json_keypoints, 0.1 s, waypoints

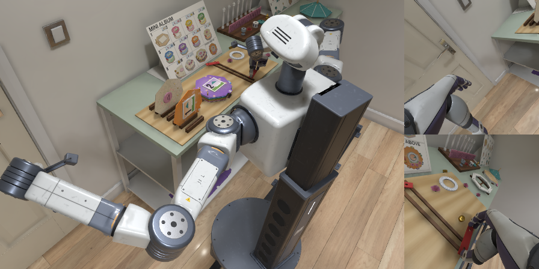R 498 -332 64, 0 -1 -100, 45 -89 0, 57, tips 14 10 125, 24 81 126, 7 84 125, -10 41 58, -21 40 52. L 229 703 223, 0 0 -100, -100 0 0, 96, tips 15 12 123, 21 -106 124, 4 -106 125, -13 -107 122, -28 -104 102. Base. Camera -374 631 925, 55 -41 -72, -58 -81 1
{"right": {"points": [497.9, -331.5, 184.0, 480.1, -297.7, 63.8, 515.2, -366.7, 64.1], "thumb": [14.3, 9.9, 124.7], "index": [23.8, 80.6, 125.7], "middle": [6.7, 83.8, 125.1], "ring": [-9.7, 41.2, 57.5], "little": [-21.5, 40.4, 52.2]}, "left": {"points": [228.9, 702.6, 343.3, 170.8, 702.7, 223.4, 286.8, 702.8, 223.3], "thumb": [15.0, 12.0, 123.1], "index": [21.1, -105.6, 124.2], "middle": [4.0, -106.2, 125.3], "ring": [-12.6, -106.9, 121.5], "little": [-28.2, -104.4, 102.2]}, "base": [0.0, 0.0, 0.000]}

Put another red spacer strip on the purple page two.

{"right": {"points": [502.0, -292.5, 194.0, 481.8, -267.6, 74.1, 520.4, -317.5, 73.9], "thumb": [15.7, 24.3, 123.6], "index": [23.3, 73.8, 125.2], "middle": [6.3, 77.6, 124.2], "ring": [-9.7, 42.1, 55.6], "little": [-21.1, 40.5, 52.0]}, "left": {"points": [228.6, 702.8, 342.8, 170.6, 702.8, 222.8, 286.6, 702.8, 222.8]}}
